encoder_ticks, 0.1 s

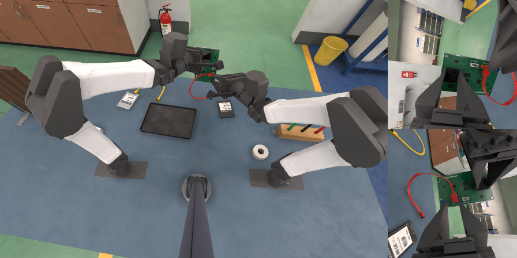R joints 31 -7 149 -40 90 99, 401 -42 1015, 83 51 -22, 26 -2 96, 26. L joints 38 -1 119 -9 103 101, 449 -14 1082, 86 -40 -32, -34 3 -94, 29. Camera -94 4 1478, 49 3 -87, 7 -100 0
2402,1967,3745,1598,3068,3172,26,2484,2040,3400,1946,3215,3194,29

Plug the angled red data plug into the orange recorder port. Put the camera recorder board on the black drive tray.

2428,1916,3829,1569,3096,3168,26,2484,2040,3400,1946,3215,3194,19
